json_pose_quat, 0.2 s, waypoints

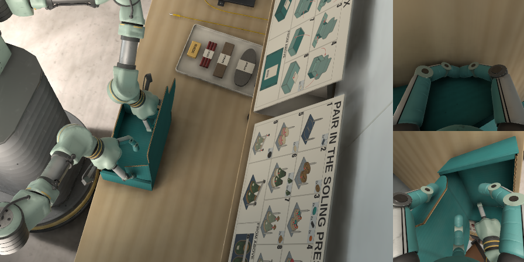R 518 -31 153, 44 19 -88, -66 73 -18, 74, tips 0 -45 147, 39 23 147, -39 23 147. L 531 190 5, 41 14 -90, 70 59 40, 4, tips 0 8 133, 3 -1 134, -17 -8 128. Base. Camera 804 -390 1593, -8 34 -94, 94 33 4
{"right": {"position": [0.518, -0.031, 0.153], "rotation": [0.247, -0.369, 0.896, 0.002], "gripper": 0.074, "thumb": [0.000, -0.045, 0.147], "index": [0.039, 0.023, 0.147], "middle": [-0.039, 0.023, 0.147]}, "left": {"position": [0.531, 0.190, 0.005], "rotation": [0.157, 0.427, 0.877, 0.154], "gripper": 0.004, "thumb": [0.000, 0.008, 0.133], "index": [0.003, -0.001, 0.134], "middle": [-0.017, -0.008, 0.128]}, "base": [0.000, 0.000, 0.000]}

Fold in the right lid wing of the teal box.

{"right": {"position": [0.520, -0.017, 0.151], "rotation": [0.217, -0.520, 0.824, -0.055], "gripper": 0.072, "thumb": [0.000, -0.042, 0.147], "index": [0.040, 0.023, 0.146]}, "left": {"position": [0.532, 0.189, -0.003], "rotation": [0.158, 0.425, 0.877, 0.159], "gripper": 0.008, "thumb": [0.000, -0.009, 0.120], "index": [-0.020, 0.012, 0.111], "middle": [-0.003, -0.002, 0.120]}}
